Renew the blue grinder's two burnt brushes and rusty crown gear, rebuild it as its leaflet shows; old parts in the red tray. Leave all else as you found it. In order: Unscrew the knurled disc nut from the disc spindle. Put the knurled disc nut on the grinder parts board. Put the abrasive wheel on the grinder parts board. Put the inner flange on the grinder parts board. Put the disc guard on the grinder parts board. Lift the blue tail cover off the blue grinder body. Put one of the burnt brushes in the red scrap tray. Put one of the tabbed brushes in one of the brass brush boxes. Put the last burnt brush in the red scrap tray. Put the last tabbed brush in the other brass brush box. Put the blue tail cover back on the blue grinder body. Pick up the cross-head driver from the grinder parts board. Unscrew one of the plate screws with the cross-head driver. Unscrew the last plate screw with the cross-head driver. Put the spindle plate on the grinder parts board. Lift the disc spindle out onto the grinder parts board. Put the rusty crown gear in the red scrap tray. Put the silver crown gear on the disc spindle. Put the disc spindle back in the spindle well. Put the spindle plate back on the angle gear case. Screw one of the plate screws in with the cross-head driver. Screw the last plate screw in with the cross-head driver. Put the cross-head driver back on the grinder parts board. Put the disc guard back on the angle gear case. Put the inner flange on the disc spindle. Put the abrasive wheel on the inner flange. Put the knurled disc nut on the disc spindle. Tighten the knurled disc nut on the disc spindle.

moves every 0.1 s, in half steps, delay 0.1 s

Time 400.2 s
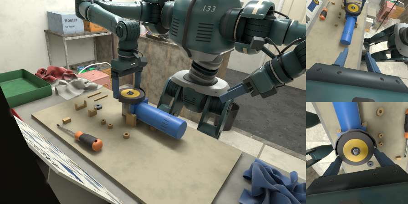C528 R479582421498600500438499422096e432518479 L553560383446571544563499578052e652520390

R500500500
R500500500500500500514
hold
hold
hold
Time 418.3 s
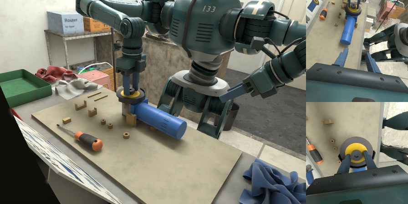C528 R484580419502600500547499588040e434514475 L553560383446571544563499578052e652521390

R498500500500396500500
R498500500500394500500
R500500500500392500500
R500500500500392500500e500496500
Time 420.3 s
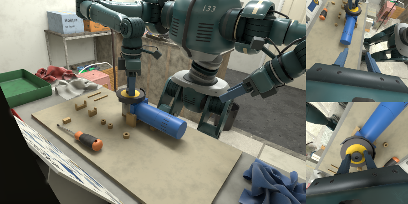C528 R483580418498600499531499405040e434517475 L553560383446571544563499578052e652520390

R500500500502394500500
R500500500500394500500
R500500500500392500500
R498500500500392500500e500496500
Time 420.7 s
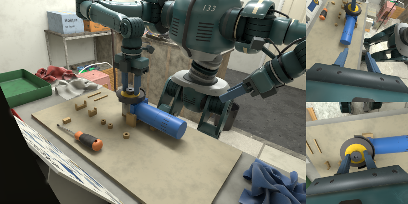C528 R484580418500600498594499467040e434518475 L553560383446571544563499578052e652520390

R500500500500392500500 Le500504502
R500500500500400500500
R500498500500438500500
R500498500500478500500
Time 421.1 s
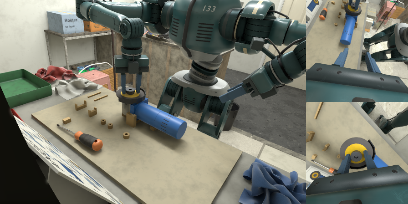C528 R484580419502600499592499540040e434518475 L553560383446571544563499578052e652521390

hold
R500500500500500502460
hold
R500500500
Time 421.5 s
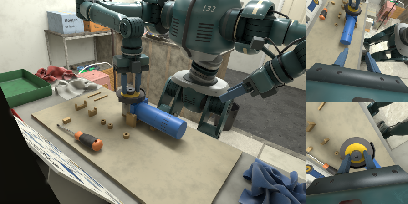C528 R483579419501600499590500544031e434518475 L553560383446571544563499578052e652520390

hold
R502500500500508498500
R502500500500546498500e500496500
R502500500500586500500 Le500500502
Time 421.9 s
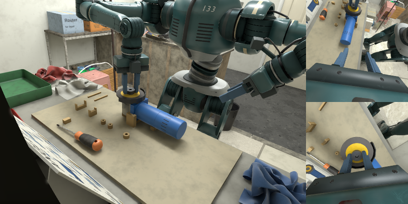C528 R483579419501600499593499538031e434517475 L553560383446571544563499578052e652520390

R502500502500604500500e500496500
R502500502500608498500
R502500502500608498500
R504500501500608500500
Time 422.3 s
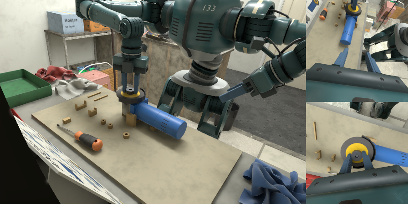C528 R483580418500600498593500462031e434517475 L553560383446571544563499578052e652520390

R504500501500608500500e502496498
R504502501500608498500
R506502499500608498500
R504502499500608498500
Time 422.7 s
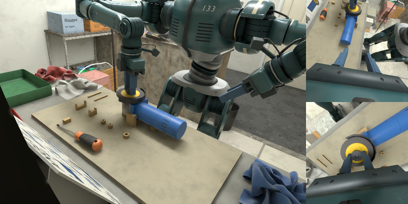C528 R483580418498600499536500407030e434517475 L553560383446571544563499578052e652520390

R502502498500610500500e502494498
R502502498500610500500
R502502498498608500500
R502502500498608500500
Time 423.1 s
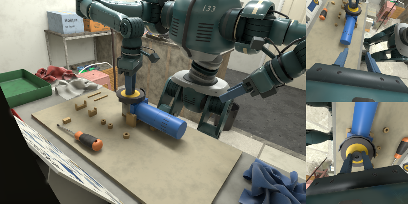C528 R483580418498600501456500410029e434516475 L553560383446571544563499578052e652520390

R502502498500608498500
R502502498500608500500
R504502497498608500500e502494498
R504502497498610500500
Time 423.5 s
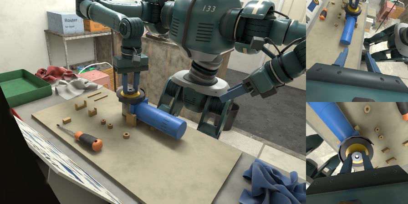C528 R482580419498600502405499470029e434516475 L553560383446571544563499578052e652520390

R504502497500610500500
R504502497500608500500
R504502497498608500500
R504502497498608500500e502496498
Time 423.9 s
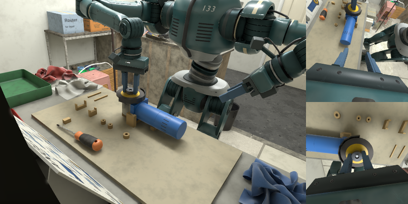C528 R482580419500600502413499550029e434516475 L553560383446571544563499578052e652520390

R504500497500608500500
R504500497500610500500
R504502497500608500500
R504500497500608500500e502494498
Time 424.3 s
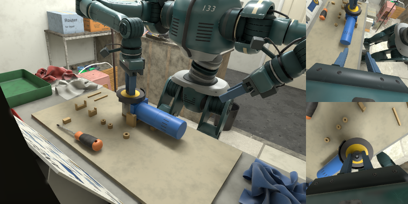C528 R482580420502600501477499597029e434515475 L553560383446571544563499578052e652520390

R504500497500608500500
R504500497500600500500
R504500497500562500500
R504500497500524500500
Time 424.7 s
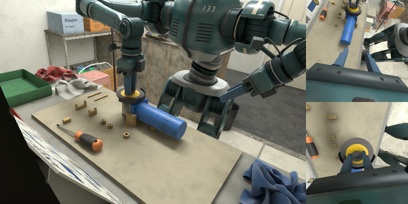C528 R483580420502600500549499587029e434514475 L553560383446571544563499578052e652520390

hold
hold
R504500497500498500514
R504500497500498500511
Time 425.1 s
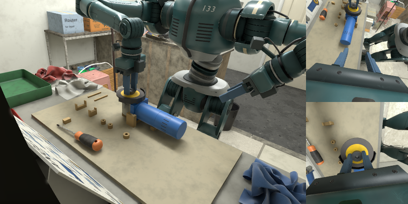C528 R483580419502600500553499585030e434514475 L553560383446571544563499578052e652520390

R502502498500500500500
hold
R498500500500492500500
R500500500500454500500
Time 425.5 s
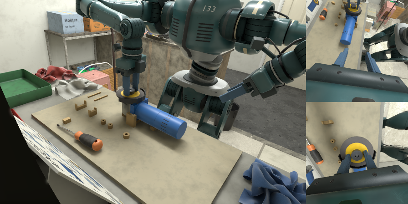C528 R484580419502600500553499585040e435515475 L553560383446571544563499578052e652520390

R500500500500414500500
R500500502500396500500
R498498502500394500500e500494502
R500498500500392500500
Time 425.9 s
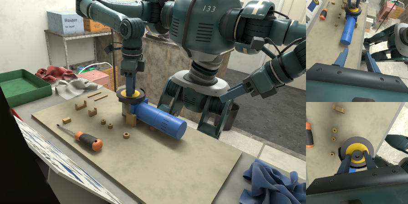C528 R483580419502600501492499600040e434515475 L553560383446571544563499578052e652521390

R500500500500392500500
R500500500500392500500
R500500500500392500500
R500500498500392500500
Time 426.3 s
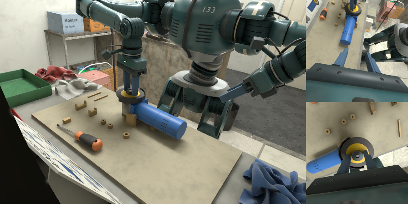C528 R483580419501600502422499562040e434516475 L553560383446571544563499578052e652521390

R500500498500392500500e502496498
R500500500500392500500
R500500500500392500500
R500500502500392500500
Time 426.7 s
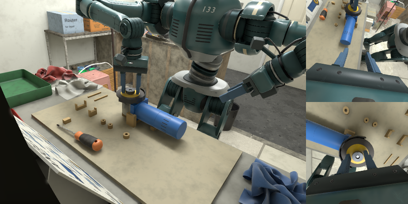C528 R483580418499600502400499495040e434515475 L553560383446571544563499578052e652521390

R500500500500392500500
R500500500500394500500
R500500500500392500500e500496500
R500500500500392500500
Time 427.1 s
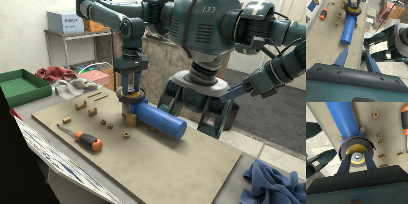C528 R483580418498600501443499418040e434516475 L553560383446571544563499578052e652521390

R500500500500392500500
R500502500500392500500
R500500500500392500500
R500500500500392500500
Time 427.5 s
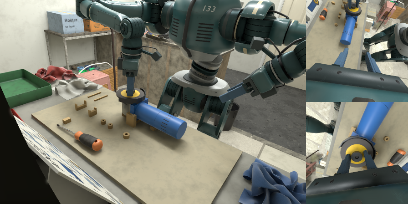C528 R483580418498600499521499402040e434517475 L553560383446571544563499578052e652520390

R500500500500394500500
R500500500502392500500e502494498
R500500500502392500500
R500500498500392500500
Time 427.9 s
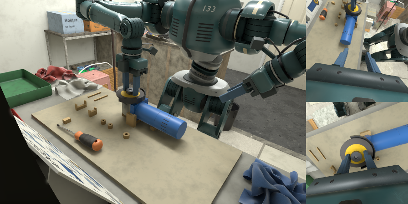C528 R484580418500600498586499449040e434517475 L553560383446571544563499578052e652521390

R500500500500392500500
R500500500500392500500
R500500500500400500500
R500500500500438500500
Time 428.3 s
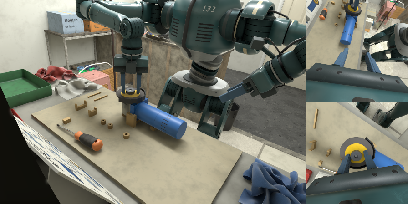C528 R484580419501600499596499527040e434518475 L553560383446571544563499578052e652521390

R500500500500478500500
hold
R500500500500500500460
hold
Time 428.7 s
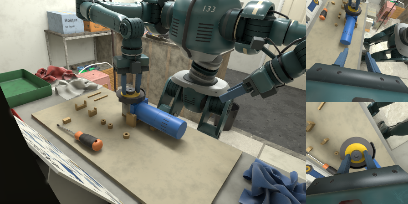C528 R484580419502600499590499544040e434518475 L553560383446571544563499578052e652521390

hold
hold
R500500502500508500500
R500500502500546500500e500494500
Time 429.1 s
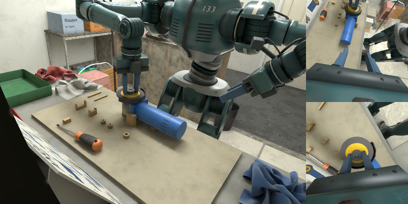C528 R484580419501600499590499544031e434518475 L553560383446571544563499578052e652521390

R500500500500586500500 Le500500502
R502500500500604500500
R502500500500610500500e500496500
R502500500500610500500
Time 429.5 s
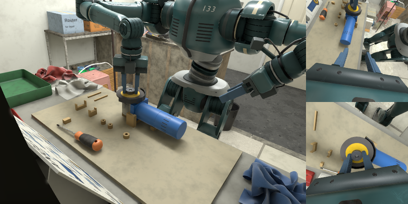C528 R483580418500600498598499482031e434517475 L553560383446571544563499578052e652521390

R504500499500608500500
R504500499500608500500
R504500499500608500500
R506500499500610500500e502492498
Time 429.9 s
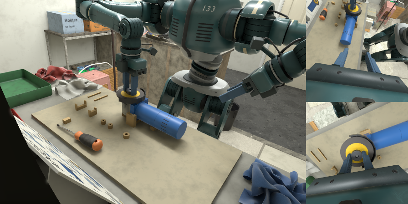C528 R483580418499600499554500416031e434517475 L553560383446571544563499578052e652520390

R506500499500610500500
R506500499500608498500
R508500497498608498500
R503502495498608500500
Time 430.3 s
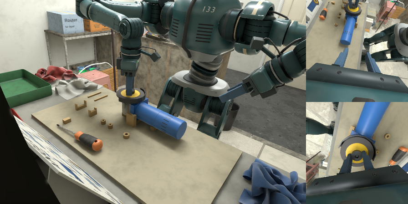C528 R483580418498600500476499403029e434516475 L553560383446571544563499578052e652521390

R502502498500610500500
R502502498500610500500
R502502498498610500500e500494500
R504502497498608500500
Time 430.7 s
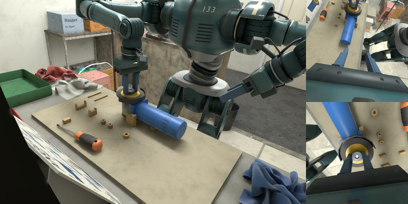C528 R482580419498600502412499452029e434516475 L553560383446571544563499578052e652521390

R504502497500608500500
R504502497500610500500
R504502497498608500500
R504502497498608500500
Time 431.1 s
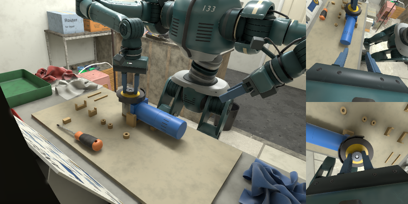C528 R482580419500600502405499531029e434516475 L553560383446571544563499578052e652520390

R502502498500610500500e502494498
R502502498500610500500
R504502497500608500500
R504502497500608500500
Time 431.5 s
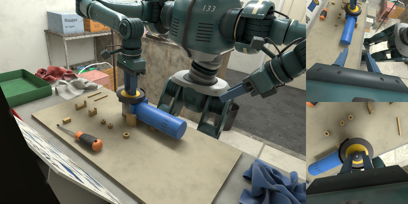C528 R482580419501600502457499590029e434515475 L553560383446571544563499578052e652520390

R504500497500610500500
R504500497500610500500e502494498
R504500497500602500500
R504500497500564500500
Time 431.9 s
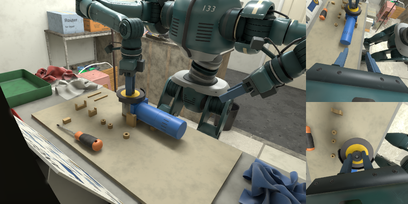C528 R483580420502600500536499593029e434515475 L553560383446571544563499578052e652521390

hold
hold
hold
R503500495500500500515
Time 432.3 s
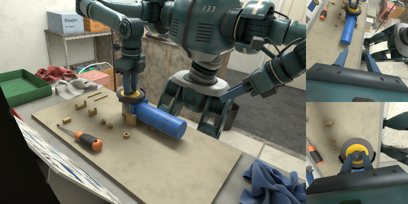C528 R483580420502600500553499585029e434515475 L553560383446571544563499578052e652521390

R503500495500500500511
hold
hold
R498500502500476500500
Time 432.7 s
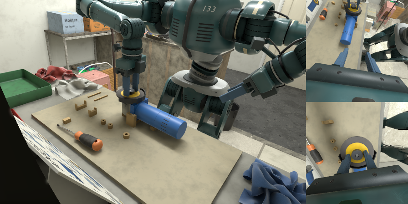C528 R484580419502600500553499585040e435515474 L553560383446571544563499578052e652521390

R500500502500432500500
R500500500500402500500
R500500500500394500500
R500500500500394500500e498498502
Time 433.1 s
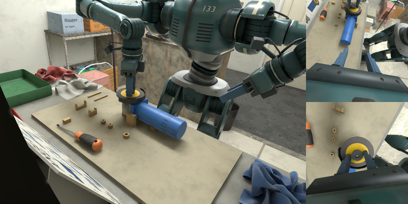C528 R483580419502600501492499600040e434516475 L553560383446571544563499578052e652521390

R500500500500392500500
R500500500500392500500
R500500500500392500500
R500500500500392500500
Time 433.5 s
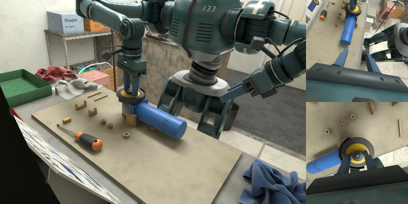C528 R483580419501600502422499562040e434516475 L553560383446571544563499578052e652520390

R500500500500392500500
R500500500500392500500e498496502
R500500500500392500500
R500500500500392500500
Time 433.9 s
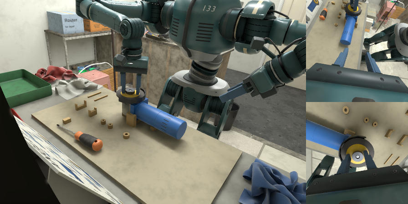C528 R483580419499600502401499486040e434516475 L553560383446571544563499578052e652520390

R500500500500392500500
R500500500500392500500
R500502500500392500500
R500502500500392500500
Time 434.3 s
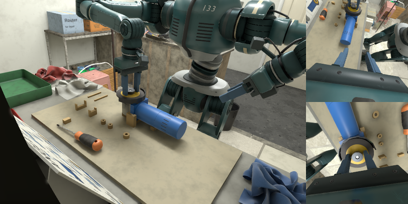C528 R483580418498600500443499418040e434517475 L553560383446571544563499578052e652520390

R500500500500392500500e500498500
R500498500500392500500
R500500500500392500500
R500502502502392500500
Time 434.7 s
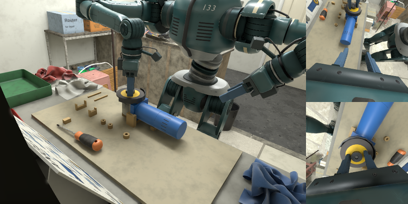C528 R483580418498600499521499402040e434517475 L553560383446571544563499578052e652520390

R500500502500392500500
R502498500500392500500
R500500500500392500500e500494500
R500500500500392500500 Le500506502
